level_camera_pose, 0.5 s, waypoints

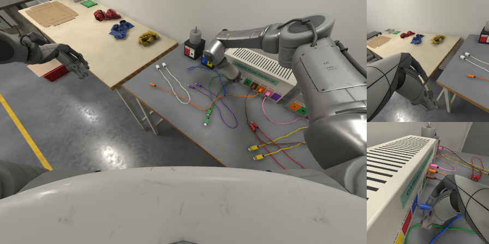R 296 534 575, 32 88 34, 72 1 -69, 3, tips 17 37 122, 19 63 123, 7 49 68, -11 46 60. L -387 342 412, 33 94 9, 26 0 -97, 13, tips 16 -30 122, 18 -71 124, 6 -47 80, -11 -43 71. Base. Head 0 62. Camera 1390, 0 88 47, 100 0 0
R574634394532588534572501431003t500500500i500500500m500500500r500500500 L403585353533594509526500403013t500500500i500500500m500500500r500500500 B500500500 E500500

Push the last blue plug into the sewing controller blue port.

R575634395532588534572501431000t500505499i501494498m500499500 Lt500501500i500501500
